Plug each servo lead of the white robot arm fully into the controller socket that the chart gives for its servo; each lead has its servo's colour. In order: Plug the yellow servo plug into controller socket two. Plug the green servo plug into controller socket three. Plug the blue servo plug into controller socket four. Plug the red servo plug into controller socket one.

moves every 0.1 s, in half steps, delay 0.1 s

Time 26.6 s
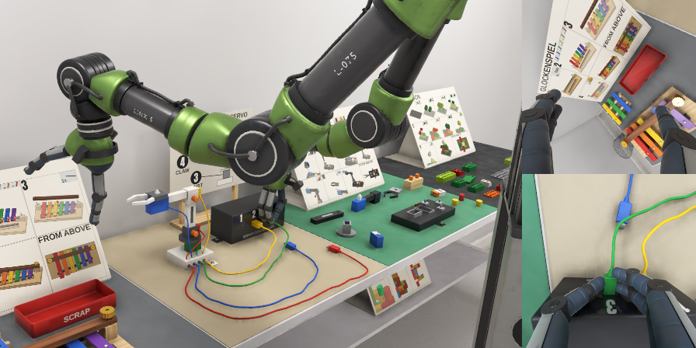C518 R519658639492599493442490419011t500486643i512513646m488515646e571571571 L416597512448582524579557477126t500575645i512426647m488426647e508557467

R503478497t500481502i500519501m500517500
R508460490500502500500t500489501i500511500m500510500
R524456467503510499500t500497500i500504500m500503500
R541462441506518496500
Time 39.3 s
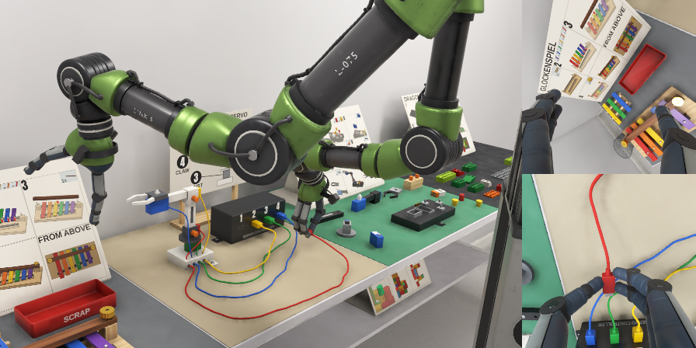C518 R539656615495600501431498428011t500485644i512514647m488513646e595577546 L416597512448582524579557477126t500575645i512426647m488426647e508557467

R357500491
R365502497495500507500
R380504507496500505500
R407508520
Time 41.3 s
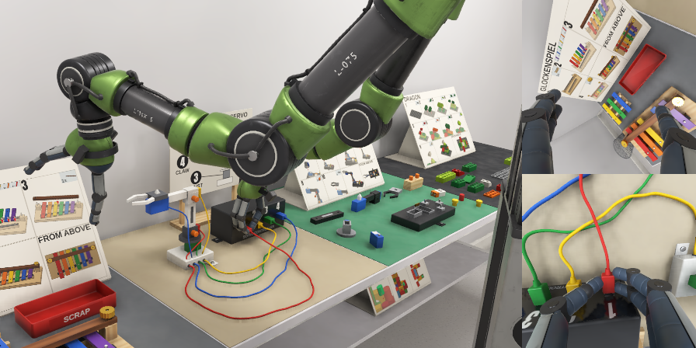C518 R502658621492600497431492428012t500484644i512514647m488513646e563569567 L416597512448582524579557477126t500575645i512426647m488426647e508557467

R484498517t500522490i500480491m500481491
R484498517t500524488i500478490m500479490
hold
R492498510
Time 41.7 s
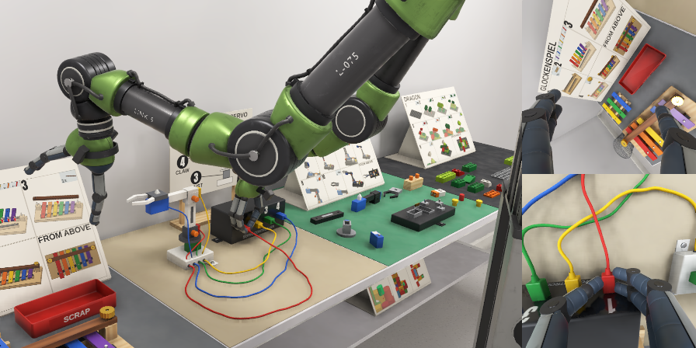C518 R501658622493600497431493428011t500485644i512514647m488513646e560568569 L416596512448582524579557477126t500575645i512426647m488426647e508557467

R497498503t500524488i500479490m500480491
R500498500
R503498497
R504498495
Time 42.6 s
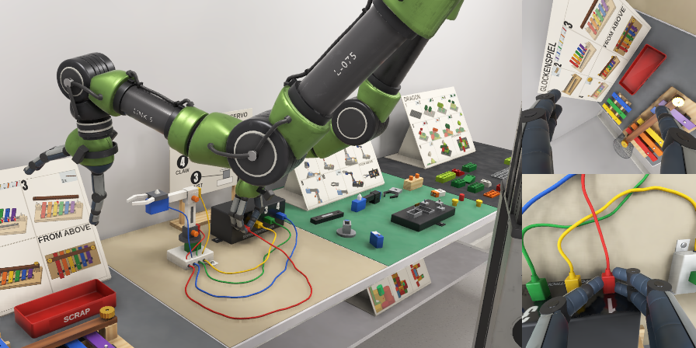C518 R501658622492600497431492428011t500485644i512513647m488513646e561569568 L416597512448582524579557477126t500575645i512426647m488426647e508557467

R501498498t500513495i500489496m500489496
R500498500t500499500i500499500m500499500
Rt500499500i500501500m500501500
R501496498t500498500i500503500m500503500
R503480497t500497500i500504500m500504500
R507462494t500492500i500510499m500510499
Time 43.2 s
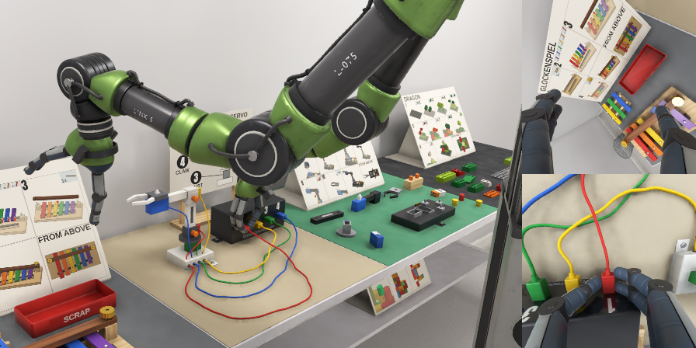C518 R501658622492600497431492428016t500482645i512515647m488515647e561568568 L416597512448582524579557477126t500575645i512426647m488426647e508557467

R522442489501500498500t500482501i500517500m500518500
R542430483t500476501i500523500m500523500
R560428479502502496500t500476500i500524500m500524500
R573432476502502494500t500485500m500517500
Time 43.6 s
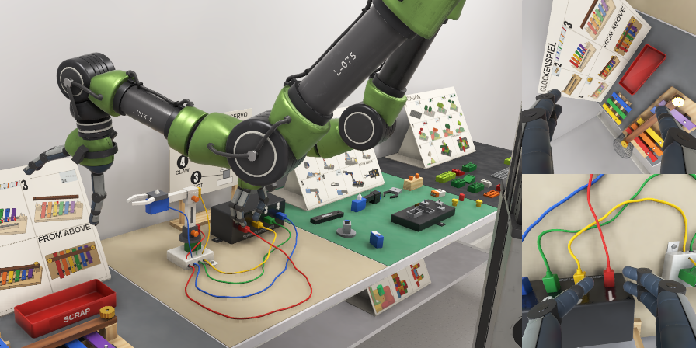C518 R503650621493600497431493428048t500466646i512531647m488531647e566571565 L415597512448582524579557477126t500575645i512426647m488426647e508557467

R582436475502504494500
R584438474501504492500
R586440475501504492500
R584440474501504492500
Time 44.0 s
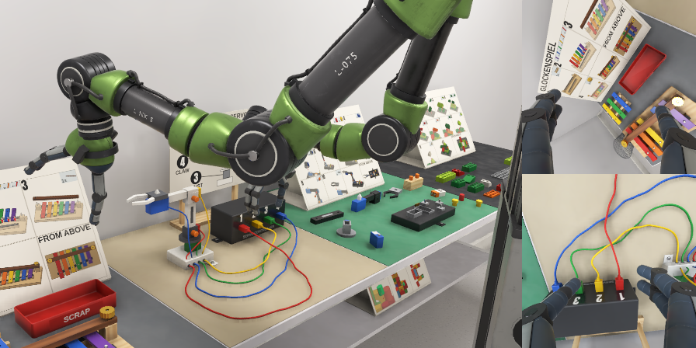C518 R515640617495600499429496429079t500451646i512547647m488547647e578575558 L416597512448582524579557477126t500575645i512426647m488426647e508557467

R577446475
R567452480502502494500
R545468486502502496500
hold
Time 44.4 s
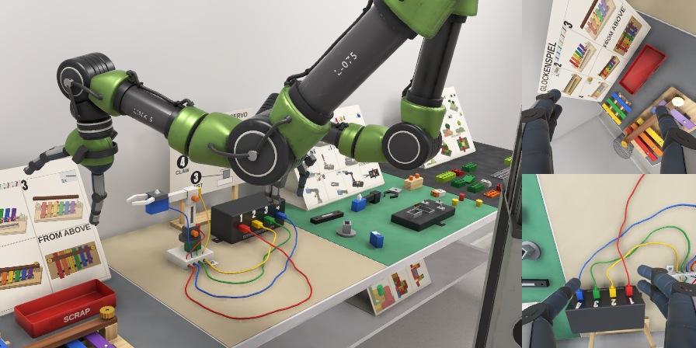C518 R528631613499600500428499431079t500451646i512547647m488548647e587576552 L416597512448582524579557477126t500575645i512426647m488426647e508557467

hold
hold
hold
hold
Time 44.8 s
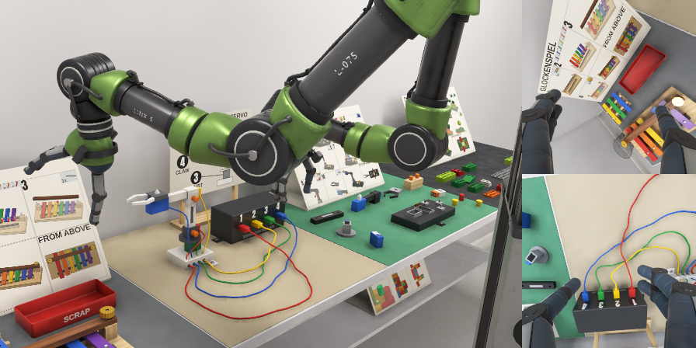C518 R531629612500600500428500431079t500451646i512547647m488548647e589577551 L416597512448582524579557477126t500575645i512426647m488426647e508557467

hold
hold
hold
hold
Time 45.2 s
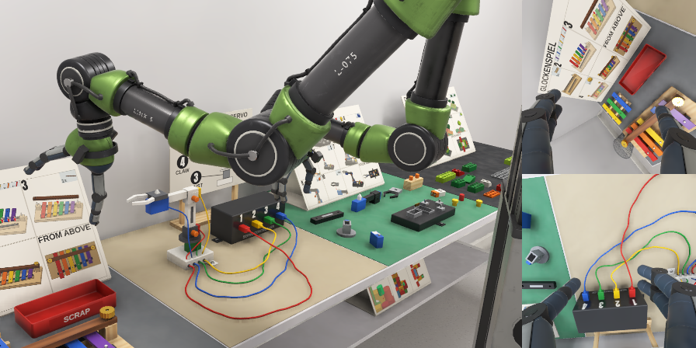C518 R531629612500600500428500431079t500451646i512547647m488548647e589577551 L416597512448582524579557477126t500575645i512426647m488426647e508557467

hold
hold
hold
hold
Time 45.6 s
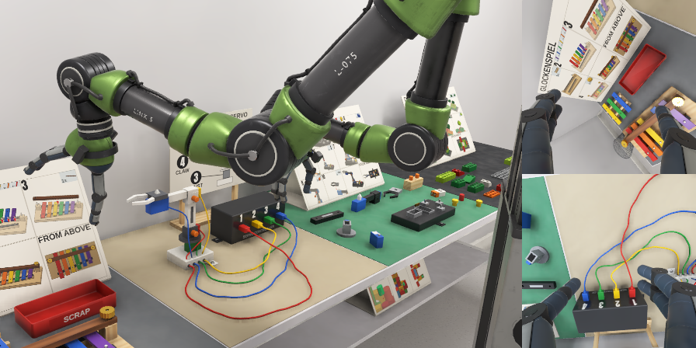C518 R531629613500600500428500431079t500451646i512547647m488548647e589577551 L416597512448582524579557477126t500575645i512426647m488426647e508557467

done
